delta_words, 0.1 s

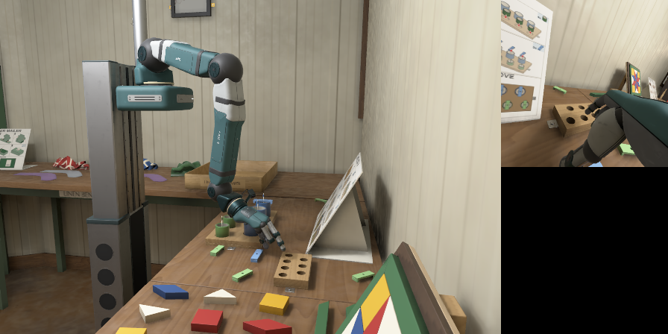R 66 411 1041, 49 87 -6, 42 -29 -86, 59, tips 15 -4 124, 15 97 125, 6 44 74. Base. Camera 456, 0 17 99, 100 0 0

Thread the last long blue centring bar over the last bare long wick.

R left 6 down 19 away 3 cw 1 tipright 1 open 1t500500500i500500500m500500499 B500500500
